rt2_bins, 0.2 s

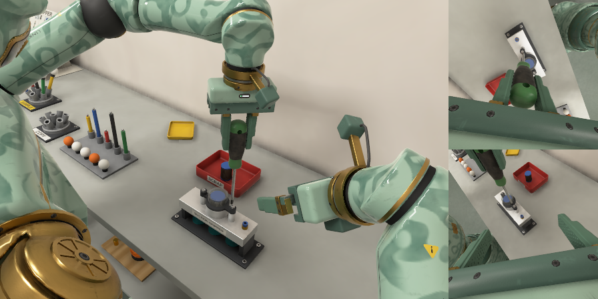R 431 -260 269, 25 71 -66, 94 -33 0, 110. L 444 -104 283, 0 1 -100, -85 53 0, 32. Base. Camera 80 -455 614, 57 60 -57, 75 -66 5

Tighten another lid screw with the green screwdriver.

0 128 128 128 128 128 128 0 127 129 128 127 128 212 205 128 128 128
